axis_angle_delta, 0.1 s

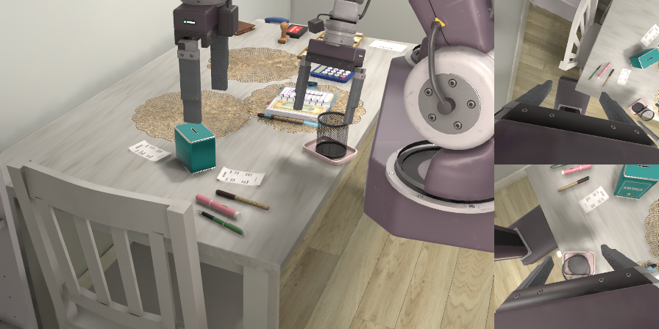R 287 -362 112, 10 31 -94, 94 -35 -2, 110. L 404 41 303, 0 0 -100, 0 -100 0, 110. Camera 122 825 676, 23 -83 -51, -96 -27 0

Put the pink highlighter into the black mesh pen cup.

right position: 2.4 2.8 0.6; rotation: -0.16 0.36 -0.92 8.3
left position: 0.1 0.0 0.0; rotation: -0.99 -0.14 -0.09 0.1
